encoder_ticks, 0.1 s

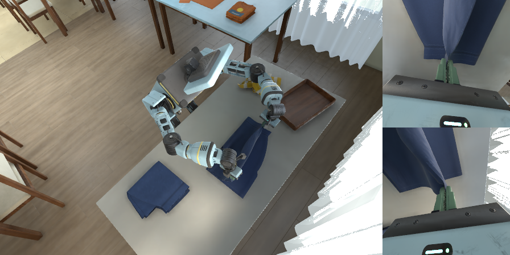R joints 141 29 -99 57 -81 88 -64, 696 -278 150, 17 0 -99, 99 2 17, 3. L joints 134 19 -97 59 -71 100 -49, 612 152 80, -22 -1 -97, -97 0 22, 4. Torso joints 289. Base. Camera 944 -662 1404, -43 32 -84, 72 69 -11
3658,2383,917,2693,1123,3054,1317,3,3570,2259,943,2720,1236,3189,1492,4,289,0,0,2048

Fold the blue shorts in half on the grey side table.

3627,2369,915,2664,1107,3016,1302,0,3552,2231,939,2656,1239,3206,1457,0,289,0,0,2048
